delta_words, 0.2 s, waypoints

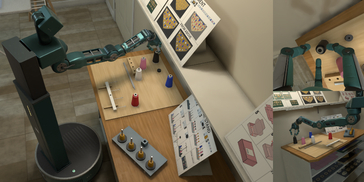R 202 1312 1623, 26 94 21, -61 32 -72, 53, tips 0 -35 152, 30 17 153, -30 17 153. Base. Camera 1440, 3 74 67, 100 -4 0

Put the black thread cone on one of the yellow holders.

R down 25 close 1t500500500i500500500m500500500 B500500500
